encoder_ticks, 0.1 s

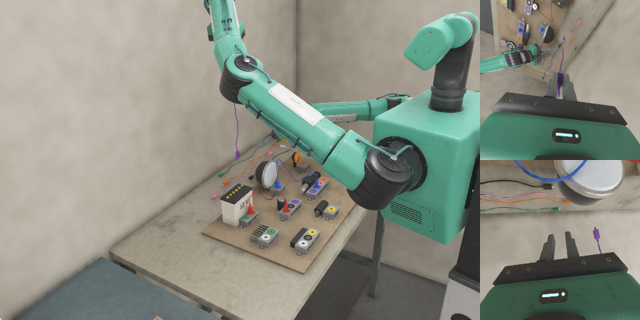R joints 70 32 -76 92 -133 49 -145, 757 -65 1037, 66 40 -64, -52 86 0, 22. L joints 117 13 -85 45 108 -102 -21, 734 94 1412, 13 -22 -97, 86 51 0, 11. Torso joints 712. Base. Camera -321 982 1740, 68 -58 -46, -67 -74 -6
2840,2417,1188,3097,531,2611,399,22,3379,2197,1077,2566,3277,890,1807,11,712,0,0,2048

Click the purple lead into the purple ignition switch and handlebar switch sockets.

2840,2416,1189,3097,532,2611,399,22,3380,2197,1078,2566,3277,890,1808,0,712,0,0,2048
